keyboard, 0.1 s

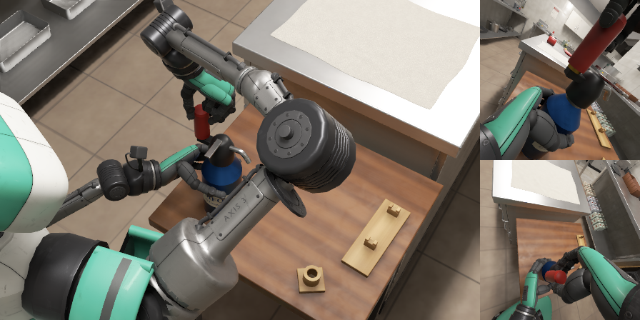R -72 870 754, -28 96 -8, 93 29 23, 21, tips 14 30 124, 23 66 125, 3 66 125, -10 42 56, -22 42 51. L -29 1034 728, 90 31 -31, -32 0 -95, 68, tips 16 -6 124, 22 -88 125, 4 -90 125, -12 -91 121, -26 -90 109. Camera 1135, 0 80 60, 100 0 0

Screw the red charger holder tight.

R> r1 e12 x15 L> x15 little 0 -1 0
